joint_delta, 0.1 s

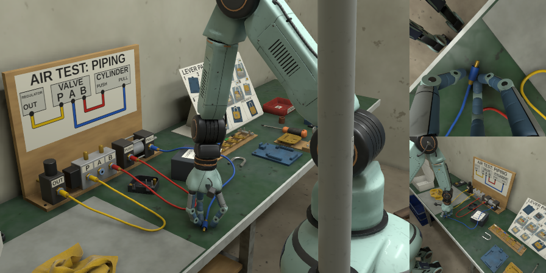R joints 2 30 133 38 15 -55, 314 30 15, -5 16 -99, 96 29 0, 17, tips 0 -33 147, 8 4 147, -6 3 146. Torso joints 280. Base. Camera -247 815 676, 53 -75 -40, -81 -58 2

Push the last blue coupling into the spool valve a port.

R499501498501501500483t500504500i496498500m503499501 B500500500
